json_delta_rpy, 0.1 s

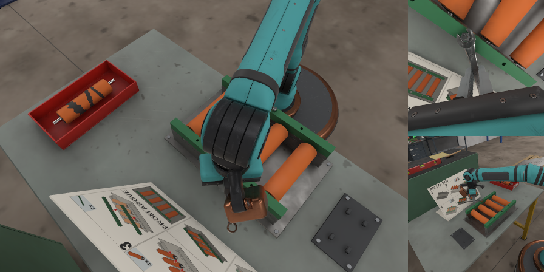R 641 360 102, 0 1 -100, -87 49 1, 13. Camera 782 499 650, -26 -43 -86, -83 55 -2

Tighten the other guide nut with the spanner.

{"arm": {"position": {"x": 0.2, "y": 2.8, "z": 0.1}, "grip": 0.00}}
